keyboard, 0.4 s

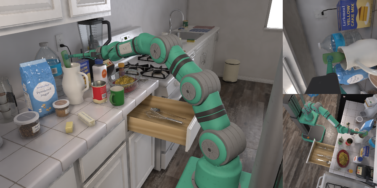R -425 344 1260, -94 16 29, 15 99 -5, 0. Camera 1553, -1 42 91, 100 2 0

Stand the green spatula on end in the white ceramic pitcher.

> a5 f33 w1 k1 l1
